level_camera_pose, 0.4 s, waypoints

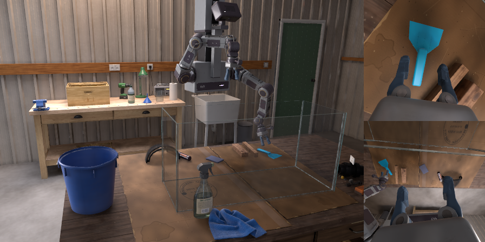R 297 200 1740, 0 100 0, -83 0 -56, 72. L 635 723 2070, 27 88 -39, -81 -1 -59, 58. Base. Camera 805, 0 26 97, 100 -1 0
R574550685500600500417500444072 L659681768527588461419499441058 B500500500

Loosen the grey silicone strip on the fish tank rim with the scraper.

L659696768530588463422500438058
